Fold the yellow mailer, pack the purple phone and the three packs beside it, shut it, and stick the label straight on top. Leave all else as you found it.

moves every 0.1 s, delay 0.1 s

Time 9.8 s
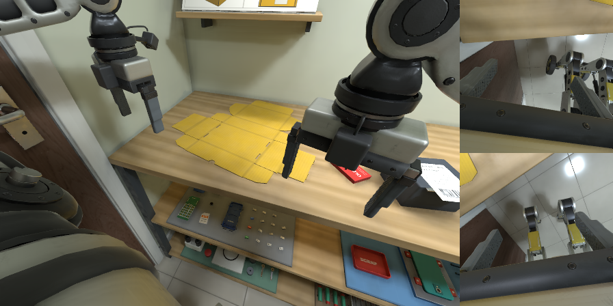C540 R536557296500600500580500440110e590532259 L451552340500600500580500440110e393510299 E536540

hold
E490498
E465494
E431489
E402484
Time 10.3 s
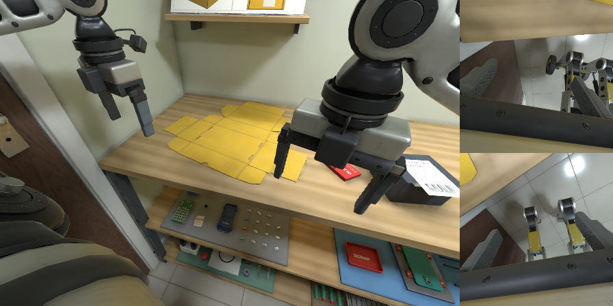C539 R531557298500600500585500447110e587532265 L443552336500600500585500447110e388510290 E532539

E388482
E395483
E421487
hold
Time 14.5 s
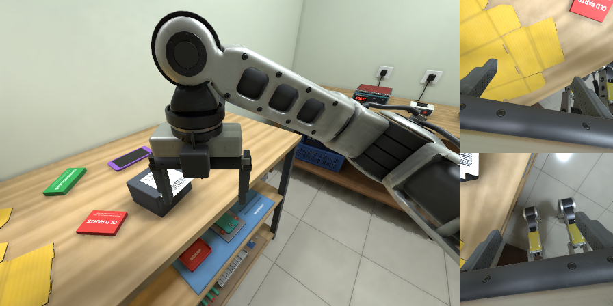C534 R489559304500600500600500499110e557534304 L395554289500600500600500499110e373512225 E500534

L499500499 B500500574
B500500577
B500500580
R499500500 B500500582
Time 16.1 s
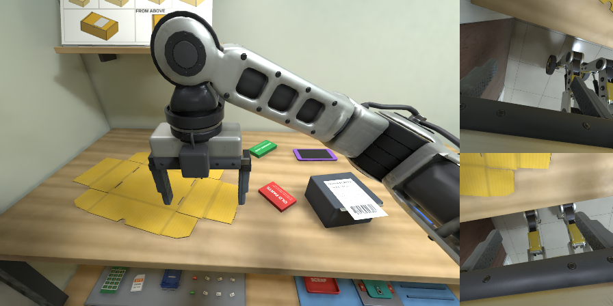C534 R489559304500600500600500499110e557534304 L395554289500600500600500499110e373512224 E500534

B500500540
L501500501 B500500533
B500500525
B500500517
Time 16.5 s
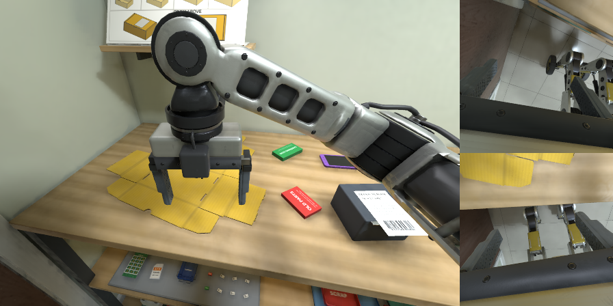C534 R489559304500600500600500499110e556534305 L396554289500600500600500499110e373512223 E500534

R501500500 L500500501 B500500509
hold
hold
hold
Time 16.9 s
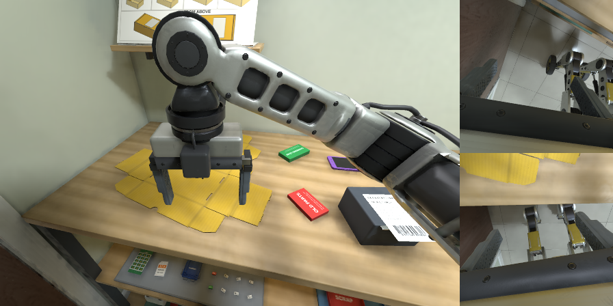C534 R490559304500600500600500499110e555534306 L395554289500600500600500499110e373512222 E500534

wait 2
R499500502501500501500
R497500505502499502500
R494500510505497505500
R491499516508495507500e507497500
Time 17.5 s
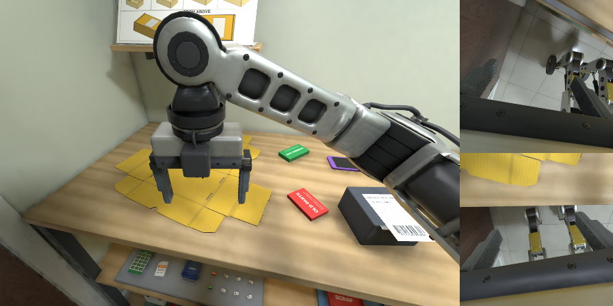C534 R489559305499600502600501500110e555534306 L395554289500600500600500499110e373512222 E500534

R488497523512493509500e509496500
R486493530515490510500e509495500
R484489535519488511500e514493499
R484483541524486512500
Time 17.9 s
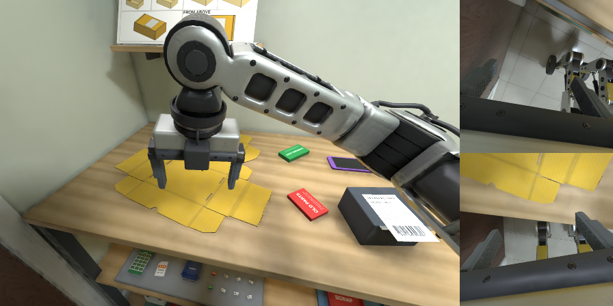C534 R484558314485597517598513512110e558534306 L395554289500600500600500499110e373512222 E500534

R485476545530483511500
R486466547535480509500e517494498
R488457547540478505500e519492497
R490448544546477501500e520491496
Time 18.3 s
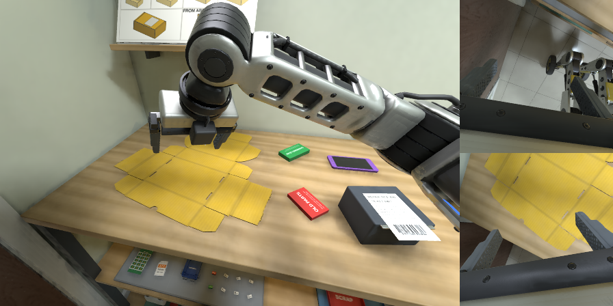C534 R478548333463580548589515542110e565531305 L395554289500600500600500499110e373512222 E500534

R493441537551477497500e521492495
R496432527556477492500
R498430515559478487500
R499430501562480482500
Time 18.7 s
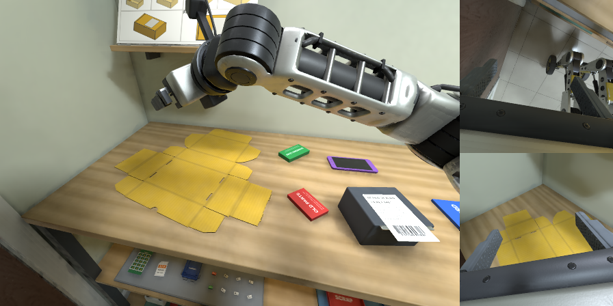C534 R475523349444535575569469566110e574527303 L395554289500600500600500500110e373513222 E500534

R500435487565483478500
R500443474567486476500e524494490
R500456464568488474500e522498490
R499471458567491472500e522496489
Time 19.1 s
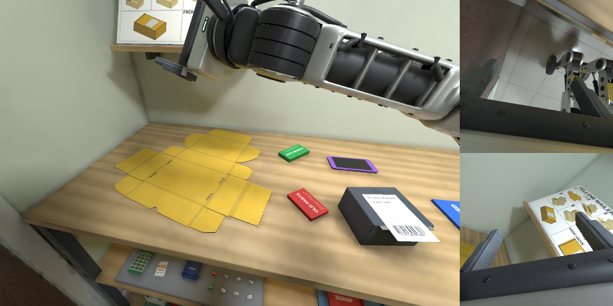C534 R474496345426485566534407517110e584522299 L395554289500600500600500499110e373513222 E500534

R500486454566493471500e520497489
R500500454565493471500
R502514458563494472500
R505525463559494473500
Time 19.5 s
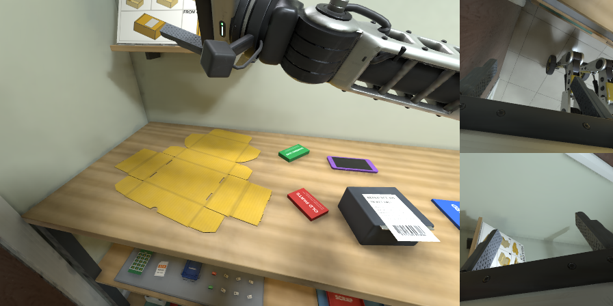C534 R474488326409472532497429429110e593520294 L395554289500600500600500499110e373513222 E500534

R508533469555494473500
R510537477550494475500
R512538484545494476500
R515538491540494478500e512496489
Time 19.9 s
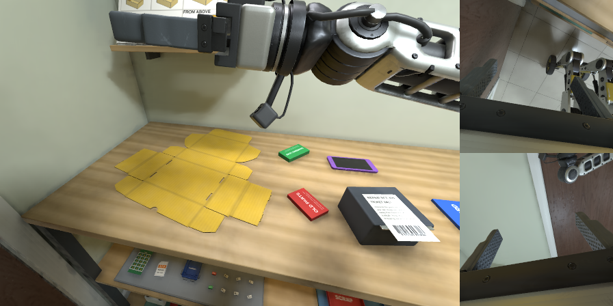C534 R477501312400495508492508401110e600519289 L395554289500600500600500499110e373513222 E500534

R516535495535494480500e510495490
R515530498529495482500e508497492
R514525501523496485500e506498494
R512520502517496488500
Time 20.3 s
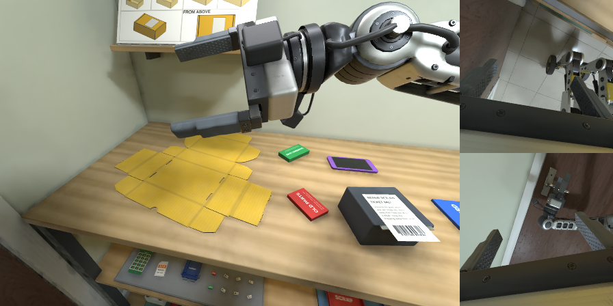C534 R484516310403523505510558419110e604518284 L395554289500600500600500499110e373513222 E500534

R509514502512497491500
R506508501507499495500
R502503500503500498500
hold
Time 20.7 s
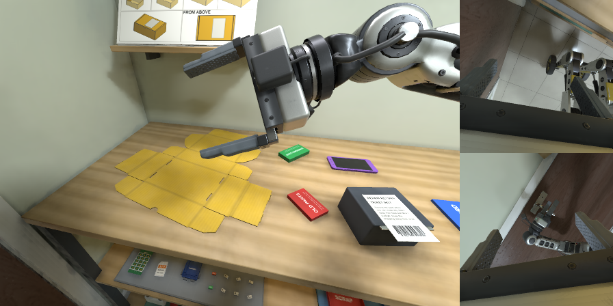C534 R488523310406535507521571433110e606518283 L395554289500600500600500499110e373513222 E500534

hold
hold
hold
L500502503501501500500
L499505512504505501500
